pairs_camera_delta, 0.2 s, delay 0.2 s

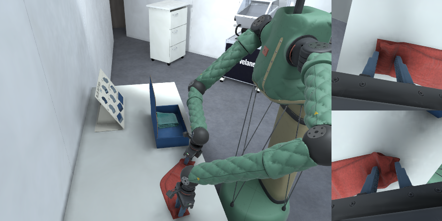R 126 275 1400, -23 70 68, 62 -43 65, 36. L 61 447 1134, -21 85 48, -29 -52 80, 36. Base. Camera 1013, 0 -84 -55

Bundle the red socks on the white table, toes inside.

R: position x=+6 y=-48 z=-35 rotation rx=-0.3 ry=-0.4 rz=-0.3 grip=-6 | L: position x=+3 y=-46 z=-12 rotation rx=+0.1 ry=+4.8 rz=+1.1 grip=+24 | base forward=+0 left=+0 turn_left=+0.0
